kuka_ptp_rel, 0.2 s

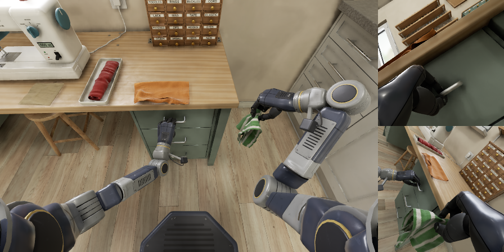R joints 15 30 15 106 46 -114 -51, 462 -232 290, 14 16 -98, 63 75 21, 0, tips 15 39 123, 17 54 124, 7 45 62, -10 43 56, -22 42 51. L joints 32 23 -89 49 62 56 -26, 590 70 88, 90 -17 -41, -40 7 -91, 0, tips 15 -41 123, 18 -49 123, 6 -43 65, -10 -41 57, -22 -41 52. Torso joints 426. Base. Head 0 55. Camera 106 0 743, 57 0 -82, 0 -100 0

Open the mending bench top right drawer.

L: SET_middle({middle_x 0.0, middle_y -1.0, middle_z -0.7})
L: SET_ring({ring_x -0.9, ring_y -0.9, ring_z -0.7})
